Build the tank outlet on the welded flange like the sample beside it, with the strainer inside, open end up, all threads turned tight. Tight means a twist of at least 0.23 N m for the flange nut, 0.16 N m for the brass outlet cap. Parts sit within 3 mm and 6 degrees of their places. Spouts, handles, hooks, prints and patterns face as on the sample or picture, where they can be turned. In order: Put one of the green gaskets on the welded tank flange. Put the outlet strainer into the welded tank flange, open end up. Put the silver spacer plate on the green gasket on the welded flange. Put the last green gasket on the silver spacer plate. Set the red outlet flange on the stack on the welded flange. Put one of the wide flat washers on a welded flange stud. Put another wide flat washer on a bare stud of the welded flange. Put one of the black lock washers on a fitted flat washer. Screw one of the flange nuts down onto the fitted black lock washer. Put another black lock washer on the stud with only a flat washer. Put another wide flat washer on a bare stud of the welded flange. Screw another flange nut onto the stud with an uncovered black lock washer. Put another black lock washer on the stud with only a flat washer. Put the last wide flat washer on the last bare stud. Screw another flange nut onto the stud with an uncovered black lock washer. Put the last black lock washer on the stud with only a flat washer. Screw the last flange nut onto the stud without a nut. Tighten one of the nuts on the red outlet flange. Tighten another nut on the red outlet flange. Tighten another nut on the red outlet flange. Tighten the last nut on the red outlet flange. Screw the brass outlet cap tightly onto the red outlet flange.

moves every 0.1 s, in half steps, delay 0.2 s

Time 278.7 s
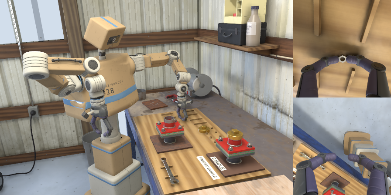C518 R445624505500600500422500562024t500479630i500520630e395540490 L551682662499600500540500408014t500517629i500486630e541579704

Lt500495498i500507497
hold
hold
L498496500
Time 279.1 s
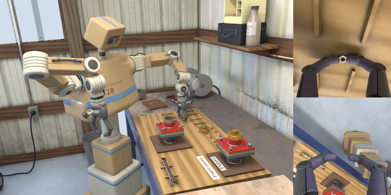C518 R445624505500600500422500562024t500479630i500520630e395540490 L551682662499600500540500408012t500516629i500487629e541579704

L498492498
L498488498
L498484498
L493474493500504500500
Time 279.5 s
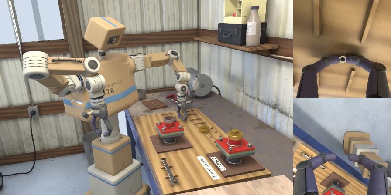C518 R445624505500600500422500562024t500479630i500520630e395540490 L551681662499600500540500408012t500516629i500487629e541579705

L485464478500510500500
L469456452500522500500
L453454428500530500500
L445452413500536500500
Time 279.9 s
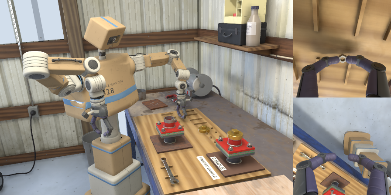C518 R445624505500600500422500562024t500479630i500520630e395540490 L548674657500600499532500405012t500516629i500487629e542577703

L442450407500538500500
L442450407500538500500
L442450409500538500500
L440450410500538500500e518454374
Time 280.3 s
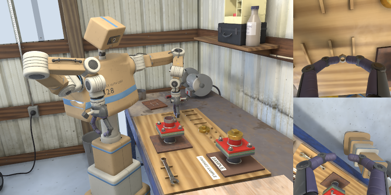C518 R445624505500600500422500562024t500479630i500520630e395540490 L537664638500600500505500400012t500516629i500487629e551572684

L440452410500538502500e506448378
L442452411500538502500e491452382
L442450409500538502500e477444386
L443452413498536500500e467442398
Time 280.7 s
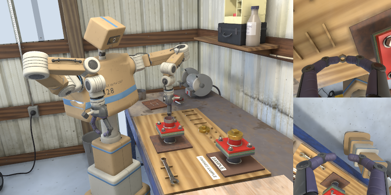C518 R445624505500600500422500562024t500479630i500520630e395540490 L525654618500600500477500403012t500516629i500487629e552562657

L445454415498536500500e460454407
L453460426498532502500e463466429
L463468441498526502500
L474480461498518500500
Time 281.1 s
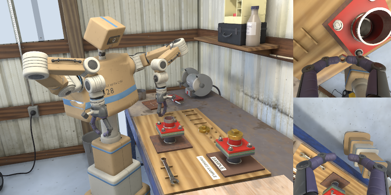C518 R445624505500600500422500562024t500479630i500520630e395540490 L513645600500600500453500412012t500516629i500487629e544551637

L483490478500510500500
L493494491500504500500
L498496498
hold
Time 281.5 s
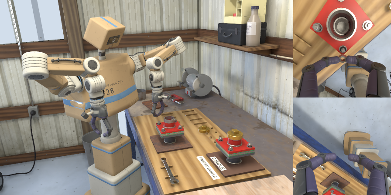C518 R445624505500600500422500562024t500479630i500520630e394540490 L509642594500600500445500416012t500516629i500487629e540549631

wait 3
L501500508
hold
hold
L501498504
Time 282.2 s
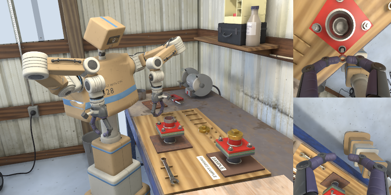C518 R445624505500600500422500562024t500479630i500520630e394540490 L510642594500600500445500417012t500516629i500487629e541549631

hold
hold
L500504502
L500512500
L498522500
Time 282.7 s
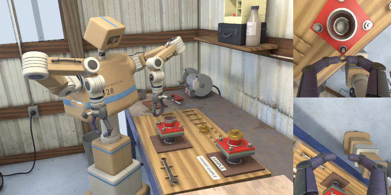C518 R445624505500600500422500562024t500479630i500520630e394540490 L510643594500600500445500417012t500516629i500487629e541550631

L498528502
L500528502
L499524504
L499516504
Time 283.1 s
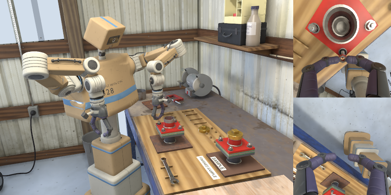C518 R445624505500600500422500562024t500479630i500520630e394540490 L510649594500600500445500417012t500516629i500487629e542554629

L499512504
L500510502
L500508502
L500504502
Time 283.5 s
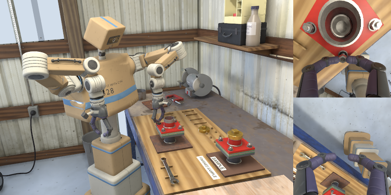C518 R445624505500600500422500562024t500479630i500520630e394540490 L510652594500600500445500417012t500516629i500487629e542557628

hold
L501498504
hold
Li500506498
Lt500498499i500503499
Lt500501500i500499500
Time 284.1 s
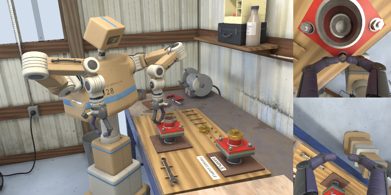C518 R445624505500600500422500562024t500479630i500520630e394540490 L510653594500600500445500417016t500518629i500486630e542557628

Lt500502500i500498500
Lt500502500
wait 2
L491500507
L482502513
L479500507
L481498495t500499500i500498500
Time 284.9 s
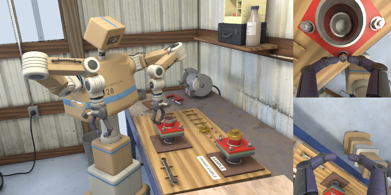C518 R445624505500600500422500562024t500479630i500520630e394540490 L508654595500600500445500416017t500519629i500485630e542558627

L501498482
L526498474
L541498488498500500500
L534500513
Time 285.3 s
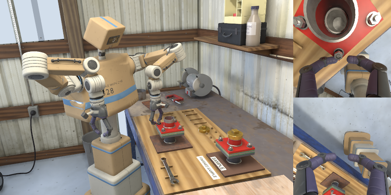C518 R444624505501600500422500562024t500479630i500520630e394540490 L508654592500600500445501416023t500518629i500479631e541558625

L509500535
L477498538
L460498520t500499500
L463498495t500495499
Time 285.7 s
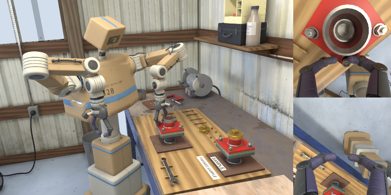C518 R445625505500600501422500562024t500479630i500520630e394540490 L511654595500600499445499416023t500523631i500483630e543558630

L490498473t500496499
L522498469t500499500i500500501e495498493
L539498488e506498513
L536498513i500504499e517494532
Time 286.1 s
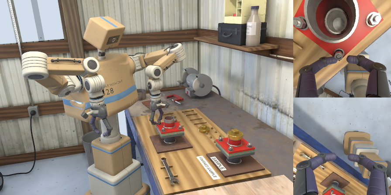C518 R444624505501600500422500562024t500479630i500520630e395540490 L508654592500600500445500417022t500517630i500479631e541558625

L509498533e514498526
L477496538
L460498520
L461500496
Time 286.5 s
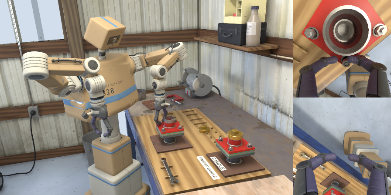C518 R445624505500600501422500562024t500479630i500520630e394540490 L511654595500600499445499416023t500523632i500483631e543557630

L488500473t500496498
L522498469t500499499
L539498488
L534498513
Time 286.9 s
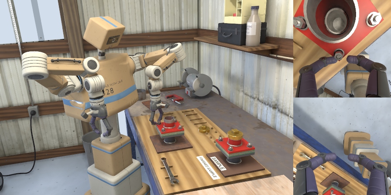C518 R444624505501600500422500562024t500479630i500520630e395540490 L508654592500600500445500417022t500518630i500479632e541558625

L509498535t500501501
L477498538
L460498520t500499500
L461500496t500495498
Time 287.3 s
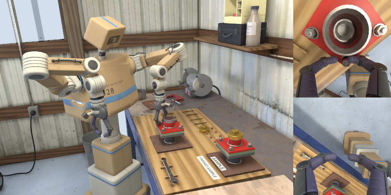C518 R445625505500600501422500562024t500479630i500520630e394540490 L511654595500600499445499416023t500523632i500483631e543558630

L488498473t500496498
L522498469
L539498488
L534498513t500500501e514496528
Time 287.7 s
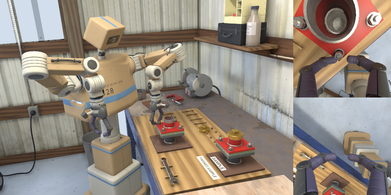C518 R444624505501600500422500562024t500479630i500520630e395540490 L508654592500600500445500417022t500518630i500479632e541558625

L509498535t500501500e512492527
L478498540
L460498520
L461500496t500494498
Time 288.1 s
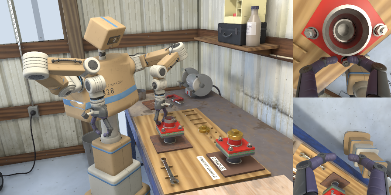C518 R445625505500600501422500562024t500479630i500520630e394540490 L511654595500600499445499416024t500523632i500483631e543557630

L488498473
L522498469t500499500
L539498488
L536498513
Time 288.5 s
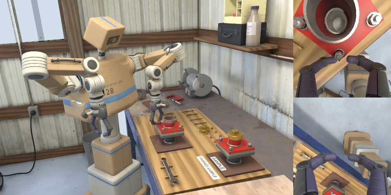C518 R444624505501600500422500562024t500479630i500520630e395540490 L508654592500600500445500417022t500517630i500479632e541558625

L509498533
L477498538
L460498520
L461500498t500495498
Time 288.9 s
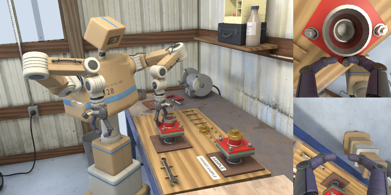C518 R445625505500600501422500562024t500479630i500520630e394540490 L511654595500600499445499416023t500523632i500483631e543558630

L488498473t500496498
L522498469t500499500
L538498486
L534500513
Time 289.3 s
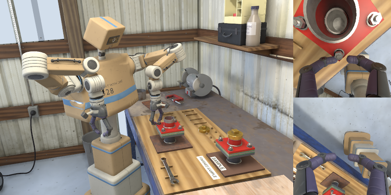C518 R444624505501600500422500562024t500479630i500520630e395540490 L508654592500600500445500417022t500517629i500479632e541558625

L509500535
L478498540e503494508
L459498522
L461498496
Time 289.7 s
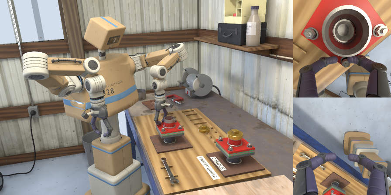C518 R445624505500600501422500562024t500479630i500520630e394540490 L511654595500600499445499416023t500523632i500483631e543558629

L488498473t500496498
L524498468t500499499
L539498488
L536500513
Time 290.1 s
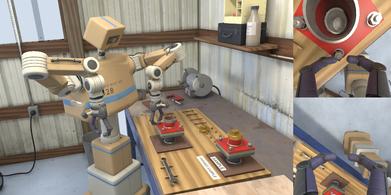C518 R444624505501600500422500562024t500479630i500520630e395540490 L508654592500600500445500417022t500517630i500479631e541558625

L509500533
L477498538
L459498522t500499500
L459498498t500495498
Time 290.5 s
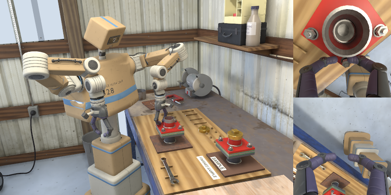C518 R445625505500600501422500562024t500479630i500520630e394540490 L511654595500600499445499416023t500522632i500483631e543558629

L488498473t500496498
L522498469t500499500
L538498486
L536500513
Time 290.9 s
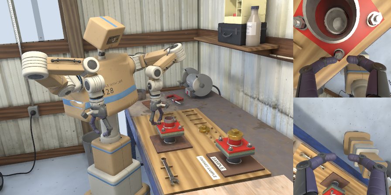C518 R444624505501600500422500562024t500479630i500520630e395540490 L508654592500600500445500417022t500517630i500479631e541559625

L509500535e512492527
L477498538e501494506
L459498522t500499499
L461498498t500495497
